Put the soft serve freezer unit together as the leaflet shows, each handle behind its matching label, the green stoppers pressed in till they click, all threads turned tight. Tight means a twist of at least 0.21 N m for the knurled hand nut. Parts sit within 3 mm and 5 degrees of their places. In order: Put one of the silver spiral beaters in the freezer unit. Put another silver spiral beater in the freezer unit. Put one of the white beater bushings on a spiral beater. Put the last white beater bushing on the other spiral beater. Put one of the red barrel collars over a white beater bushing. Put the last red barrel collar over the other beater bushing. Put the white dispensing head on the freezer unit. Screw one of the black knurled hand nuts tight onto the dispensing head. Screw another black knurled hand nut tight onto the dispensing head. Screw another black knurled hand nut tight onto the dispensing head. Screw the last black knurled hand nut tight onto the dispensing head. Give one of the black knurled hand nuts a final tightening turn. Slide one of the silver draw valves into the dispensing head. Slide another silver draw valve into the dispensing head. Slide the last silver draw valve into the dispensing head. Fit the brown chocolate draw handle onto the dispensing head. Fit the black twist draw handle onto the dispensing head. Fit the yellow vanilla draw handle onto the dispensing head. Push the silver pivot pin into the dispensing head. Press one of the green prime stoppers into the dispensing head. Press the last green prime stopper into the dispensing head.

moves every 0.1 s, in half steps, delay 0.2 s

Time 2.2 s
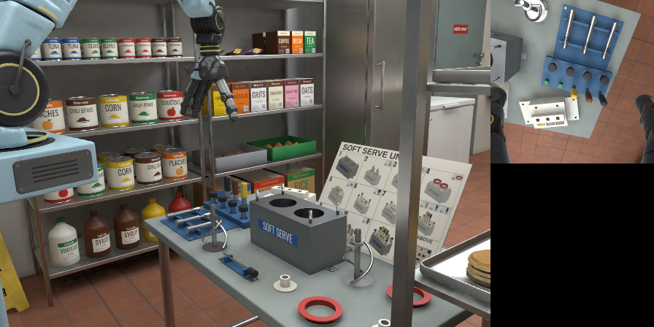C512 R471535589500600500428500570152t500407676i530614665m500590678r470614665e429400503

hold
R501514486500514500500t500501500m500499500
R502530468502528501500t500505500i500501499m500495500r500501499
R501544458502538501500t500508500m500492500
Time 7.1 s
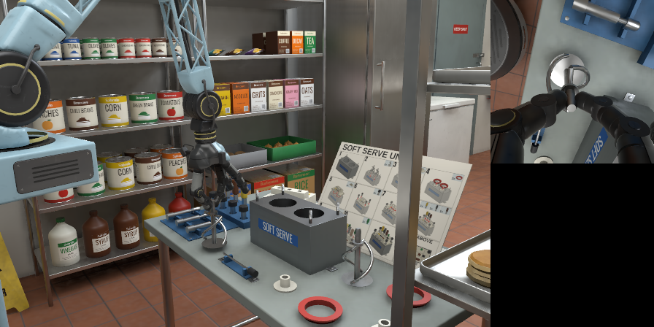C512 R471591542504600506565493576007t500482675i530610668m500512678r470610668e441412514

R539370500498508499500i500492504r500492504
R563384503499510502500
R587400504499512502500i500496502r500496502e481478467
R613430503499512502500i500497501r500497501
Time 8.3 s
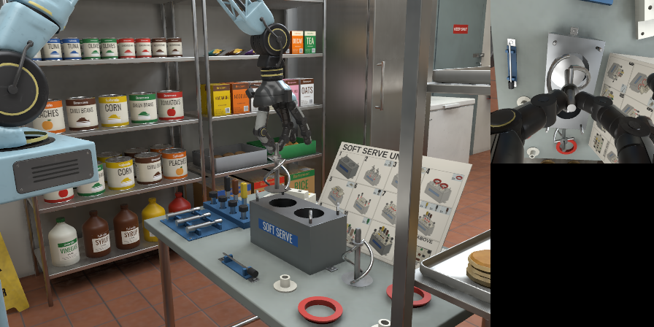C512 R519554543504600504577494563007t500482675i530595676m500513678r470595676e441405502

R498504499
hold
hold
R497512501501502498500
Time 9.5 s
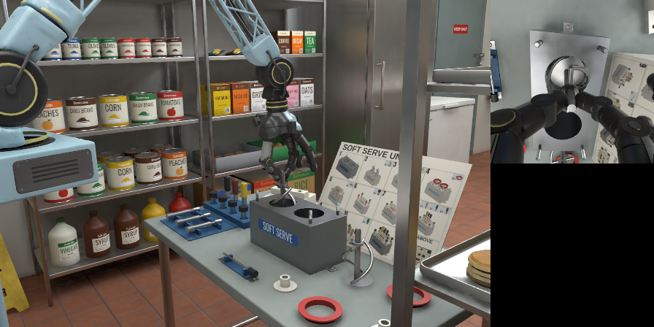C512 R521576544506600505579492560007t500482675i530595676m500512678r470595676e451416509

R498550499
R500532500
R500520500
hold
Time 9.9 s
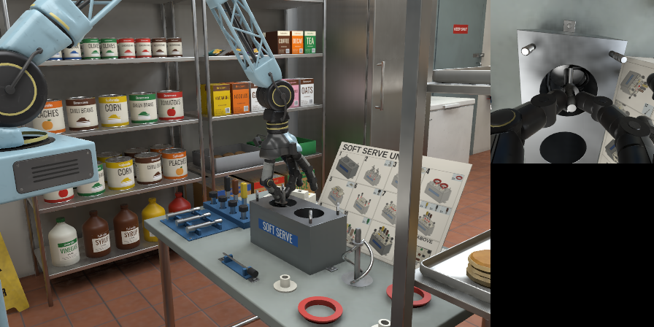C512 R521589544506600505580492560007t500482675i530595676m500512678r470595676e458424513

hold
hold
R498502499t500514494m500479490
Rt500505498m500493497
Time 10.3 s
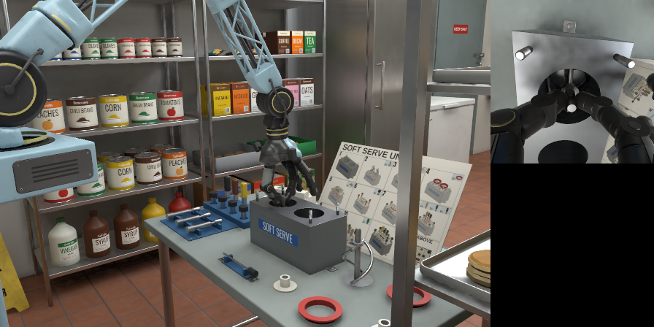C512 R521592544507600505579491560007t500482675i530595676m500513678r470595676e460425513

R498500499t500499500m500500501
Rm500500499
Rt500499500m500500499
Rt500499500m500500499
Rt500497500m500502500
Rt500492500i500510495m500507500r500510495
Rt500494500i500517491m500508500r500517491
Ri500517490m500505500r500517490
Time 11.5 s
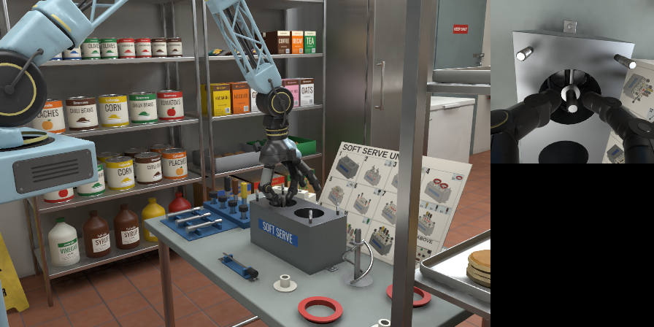C512 R521592544507600505579492560025t500474676i530613666m500523678r470613666e459425513

R540456447499558502500i500504497r500504497
R560468423499564502500
R571478405500554500500e515502484
R577486397500546500500
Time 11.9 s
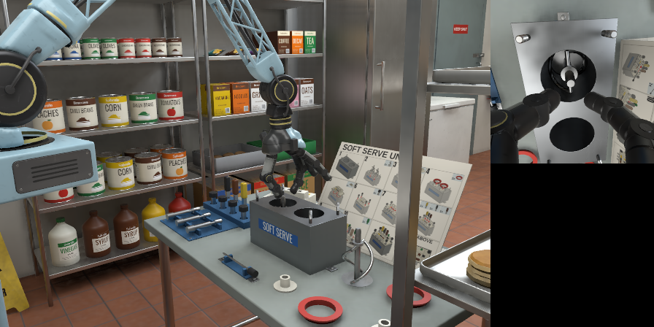C512 R525584539507600504590492542029t500473676i530623658m500525678r470623658e456421512

R577492397500542500500
R579494398500540500500
R577496397500540500500
R575498401500542500500
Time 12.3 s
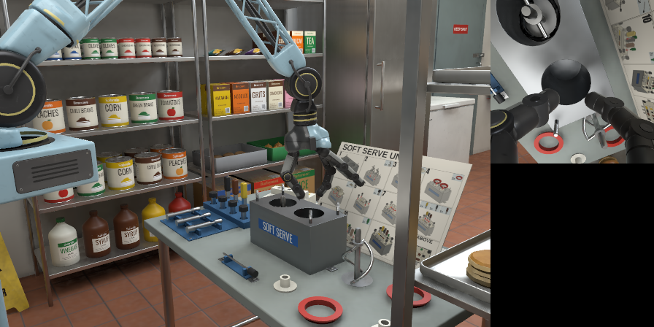C512 R540580519507600501599492508030t500472676i530625657m500526678r470625657e461422507

R572502404498544499500
R559510420497548501500
R546516438500550500500
R526518465500540500500
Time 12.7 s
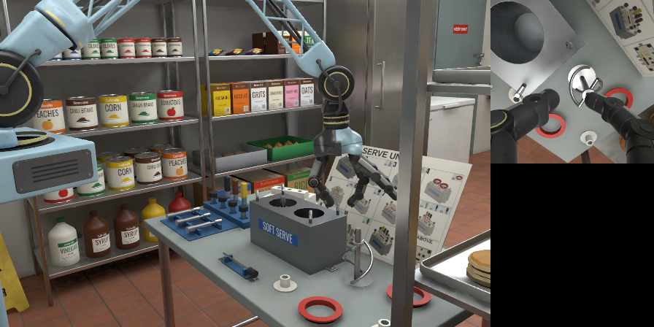C512 R555580498507600499597493478030t500472676i530625657m500526678r470625657e469427501

R513514484498528499500
R503506497499514497500
hold
hold
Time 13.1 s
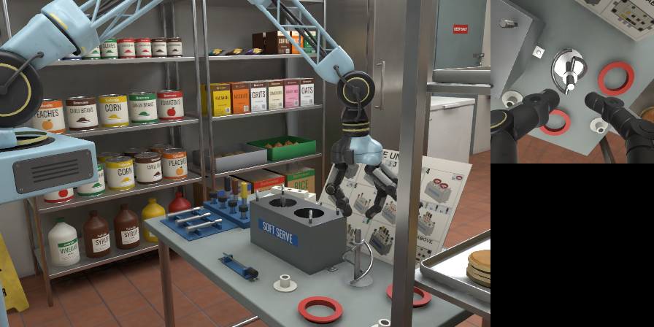C512 R561583489505600497587494451030t500472676i530625657m500526678r470625657e474434502

hold
R500518500
R500534500
R502550501
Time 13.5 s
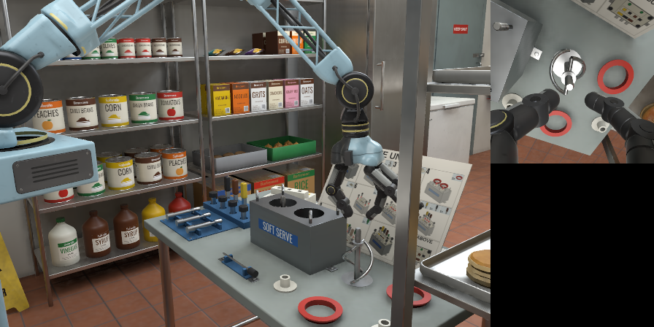C512 R562583489506600497586493449030t500472676i530625657m500526678r470625657e474434502

R503550503t500502500m500498500
R499542502t500505500m500495500
R500528500500500500500m500495500
R500514500t500505500m500495500
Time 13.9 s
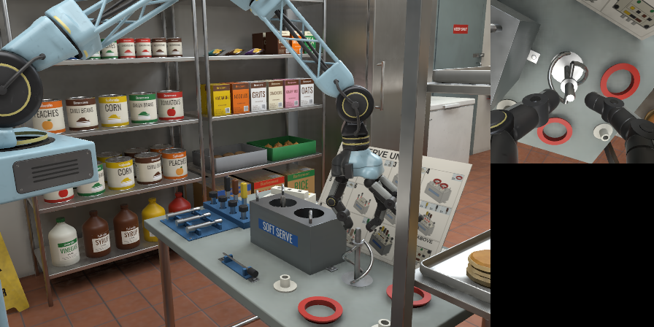C512 R562592489506600497586493449029t500473676i530625657m500525678r470625657e478439503

Rt500505500m500495500
Rt500505500m500495500
Rt500505500m500495500
Rt500505500m500495500
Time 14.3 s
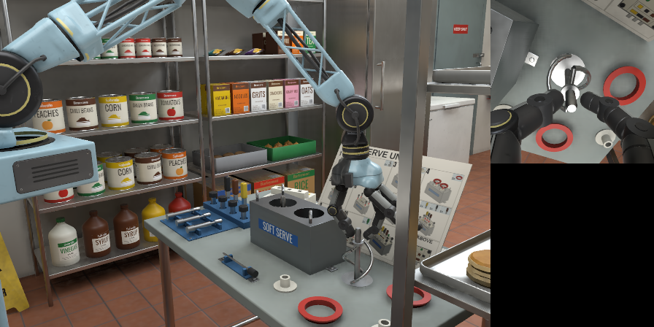C512 R562596489506600496586493449018t500478676i530625657m500519678r470625657e479442503

Rt500499500m500495500
Rt500503499m500495498
Rt500511496i500494505m500485493r500494505
Rt500518492i500493506m500475487r500493506
Rt500520491i500493506m500473486r500493506
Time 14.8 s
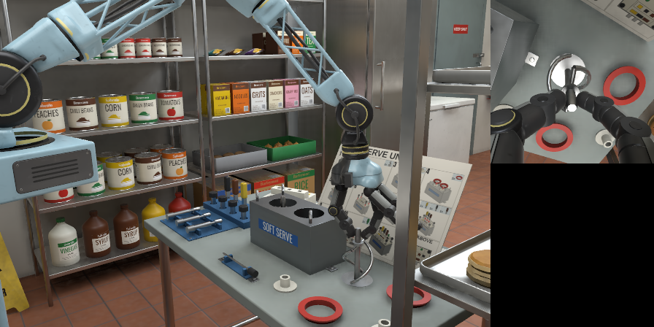C512 R562596489506600497586493449011t500480676i530625657m500514679r470625657e479441503

R498496499i500492506m500473486r500492506
R500476500500498500500i500492506r500492506
R500452500500494500500i500492506r500492506
R497418501500480500500i500492505r500492505
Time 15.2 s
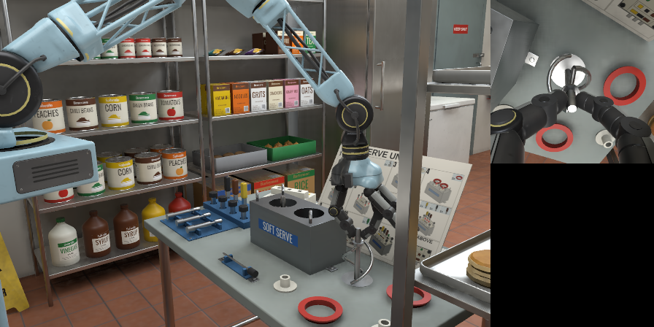C512 R562596489506600497586493449007t500483675i530617664m500513678r470617664e479441503

R494392504500468500500i500492505r500492505e455432484
R491374512500456500500i500493504r500493504e446422479
R483374521500448500500i500493504r500493504e442420473
R472382534499438502500e440420468
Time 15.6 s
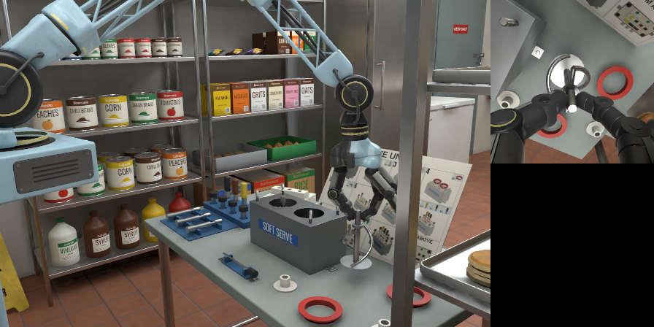C512 R561582489507600498592493461007t500483675i530606671m500513678r470606671e474432500

R460394547499432502500i500495502r500495502
R445420569499430502500
R433448583499432502500i500497501r500497501
R426476591499440502500i500497501r500497501
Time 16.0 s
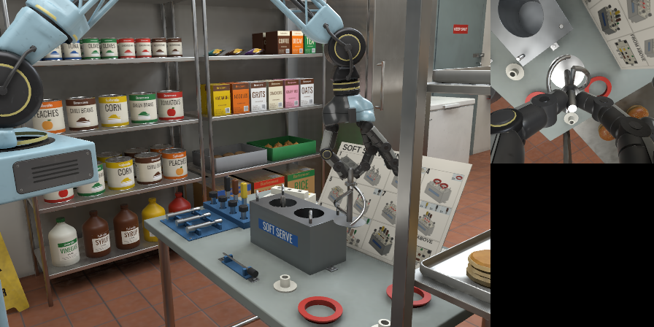C512 R556558496507600500600493501007t500483675i530599675m500513678r470599675e461415494

R428494590500446500500
R441516574500452500500
R458532552499456502500
R479536526499466502500
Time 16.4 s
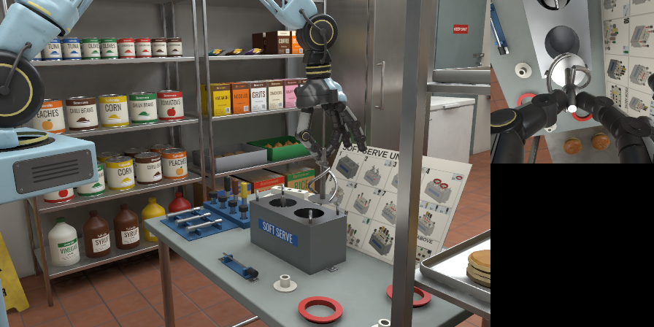C512 R542551514507600503590492544007t500483675i530595676m500513678r470595676e451407493

R493528508502476501500
R497514501
hold
R500498500500500500500
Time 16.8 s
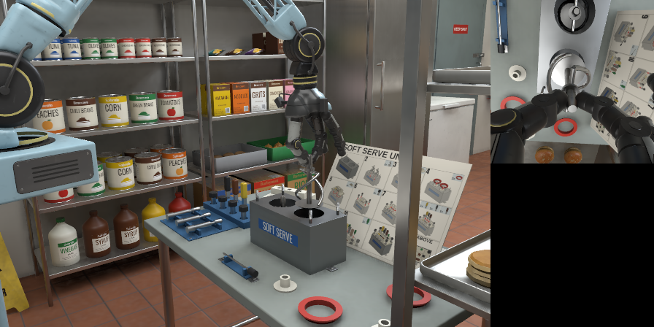C512 R537558521506600504575493565007t500483675i530595676m500513678r470595676e452408494

hold
R501498498
R498512499498502499500
R498528499497502497500
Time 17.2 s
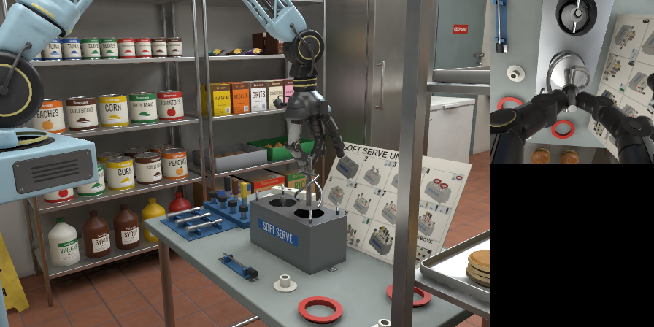C512 R536559521505600505574493567007t500483675i530595676m500513678r470595676e453409494

R498550499
R500562500
R500570500
R500572500
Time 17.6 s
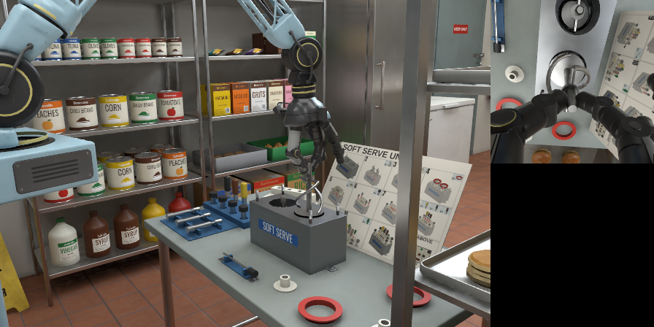C512 R536564521507600503575493566007t500483675i530595676m500513678r470595676e455411496

R498574499
R500572500
R502562501
R500548500
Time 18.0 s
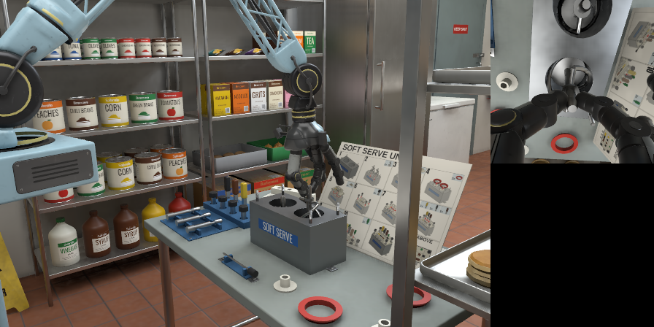C512 R536580521506600503575493566007t500483675i530595676m500513678r470595676e463419499

R498532499
R498518499
R500508500
hold
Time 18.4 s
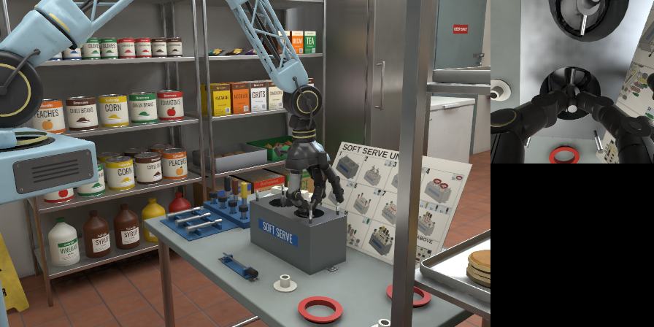C512 R536591521507600503575493566007t500483675i530595676m500513678r470595676e469426501

hold
Rt500510496m500486494
R498500499t500500501m500499500
Rt500499500m500501500
hold
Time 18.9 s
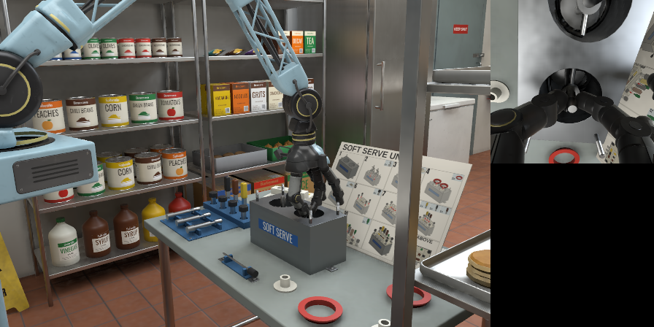C512 R536592521507600503575493566007t500483675i530595676m500513678r470595676e469427501

R500502500t500499499m500500499
Rm500500499
Rt500495500i500502499m500504500r500502499
Rt500492500i500514492m500508500r500514492
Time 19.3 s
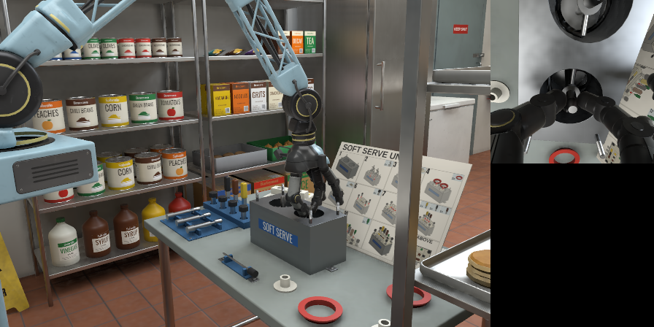C512 R536592521507600503575493566012t500481676i530595676m500516678r470595676e469427501

Rt500494500i500520489m500507500r500520489
Rt500498500i500518489m500504500r500518489
R500486500i500513491m500501500r500513491
R500462500i500511492r500511492
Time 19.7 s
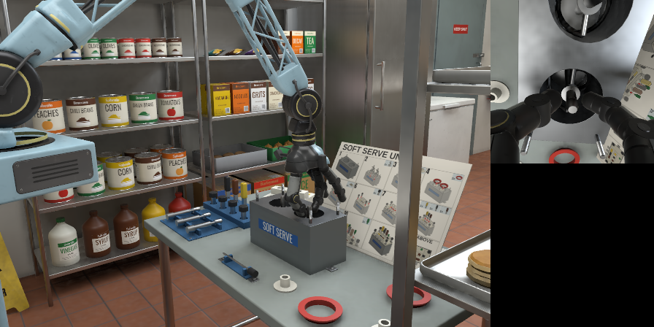C512 R536592521507600503575493566025t500475676i530611668m500523678r470611668e469427501

R506440479500506500500t500496500m500504500
R515432444502512501500t500494500i500505496m500506500r500505496
R530452407501516503500e496470449
R538486380499514502500
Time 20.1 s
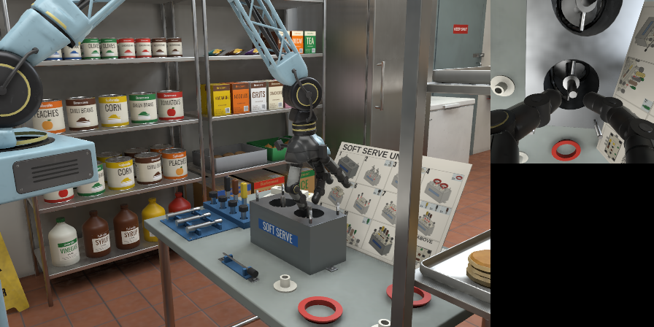C512 R537584518507600503576492564028t500474676i530623658m500525678r470623658e466423499

R539518372499512502500
R540534370499510502500
R540542370499508502500
R539546372500508500500
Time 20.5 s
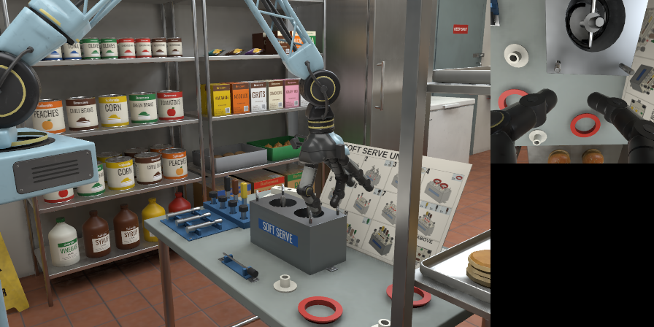C512 R544582494506600503582493556036t500469676i530624657m500529678r470624657e469420487

R539546373500510500500
R539546372500508500500
R539548373500508500500
R538552375500508500500
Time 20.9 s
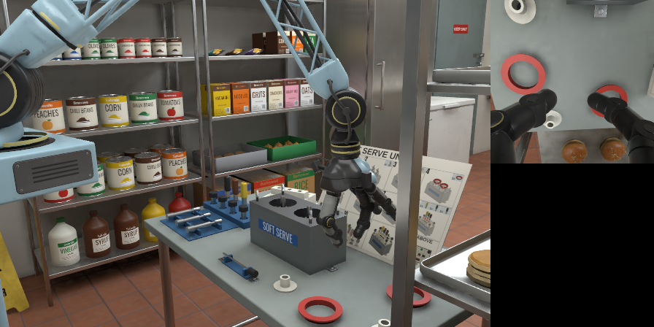C512 R552591468505600503586494551036t500469676i530624657m500529678r470624657e480427472

R535550387500508500500
R529550404501510498500
R521542429501510498500
R513534456500508500500
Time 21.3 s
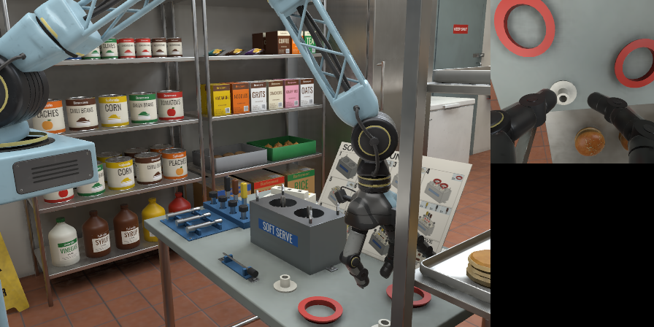C512 R560602444505600503588495546036t500469676i530624657m500529678r470624657e489437456

R508522480500506500500
hold
hold
hold
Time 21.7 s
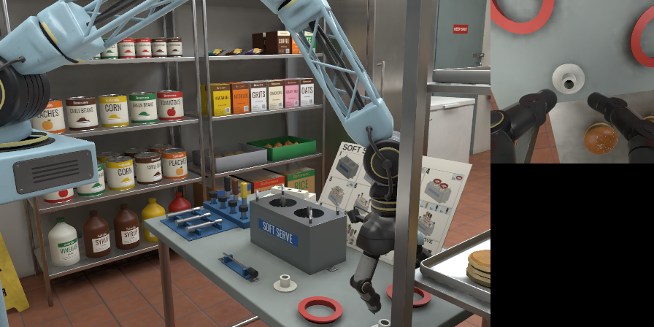C512 R562608435505600503591495541036t500469676i530624657m500529678r470624657e494444449

hold
R499516502498500499500
R497534501
R497550503
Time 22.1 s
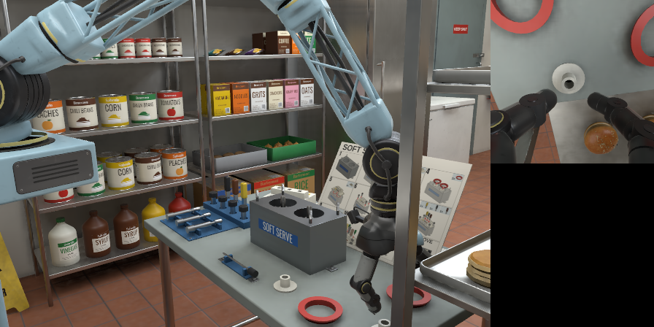C512 R562608435505600503591494541036t500469676i530624657m500529678r470624657e494444449

R497550501t500501500m500499500e519536505
R497540501t500505500m500495500e515530506
R499528504t500508500m500492500e510520502
R500514500t500511500m500490500
